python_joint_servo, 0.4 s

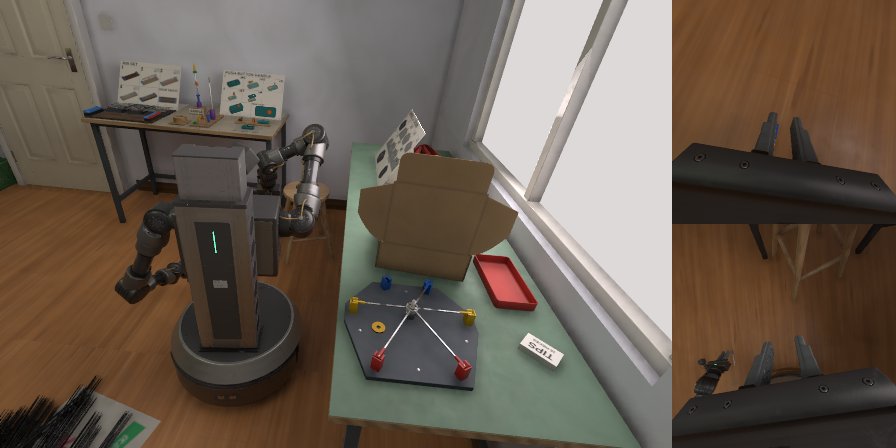R joints 132 12 -106 133 -69 4 29, 446 -97 580, 42 0 -91, 0 -100 0, 30. L joints -9 29 -23 95 -5 -42 -142, 438 317 83, 59 -3 -81, -4 -100 0, 20. Torso joints 212. Base. Camera -1063 -287 1395, 85 -8 -52, -5 -100 7
right.servo_j([2.295, 0.206, -1.857, 2.313, -1.209, 0.063, 0.506])
right.gripper.move(0.030)
left.servo_j([-0.155, 0.509, -0.408, 1.659, -0.079, -0.738, -2.482])
left.gripper.move(0.020)
torso.move(0.212)
base.move(0.000, 0.000, 0.000)

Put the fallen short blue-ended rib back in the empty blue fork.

left.servo_j([-0.151, 0.503, -0.417, 1.640, -0.069, -0.728, -2.489])
